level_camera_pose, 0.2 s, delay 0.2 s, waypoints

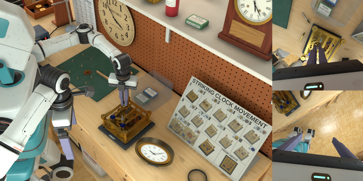R -222 787 582, 0 100 0, 10 0 -100, 128. L -72 1055 991, -1 100 1, 98 1 -20, 8. Base. Camera 1199, -1 70 71, 100 1 0
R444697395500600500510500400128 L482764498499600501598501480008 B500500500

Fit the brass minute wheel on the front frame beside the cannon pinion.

L484767488500600500598500480000
